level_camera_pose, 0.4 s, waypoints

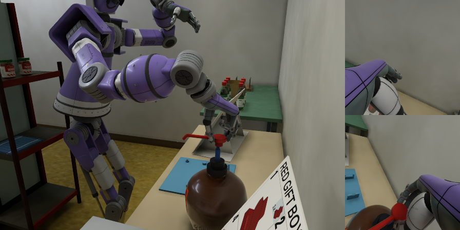R 125 273 658, -1 100 4, 94 0 33, 31, tips 13 24 124, 25 71 125, 7 71 125, -10 43 56. L 56 -36 1190, 7 63 -78, -98 -11 -18, 96, tips 15 12 123, 21 -106 124, 4 -106 125, -13 -107 122. Base. Camera 572, 0 30 95, 100 1 0
R531568414499600504594500533031t500500500i500500500m500500500r500500500 L514491548507563422402489482096t500500500i500500500m500500500r500500500 B500500500

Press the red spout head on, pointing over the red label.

R531568415498600504594500533017t507537485i496479494m499483494r500499501 L514491547
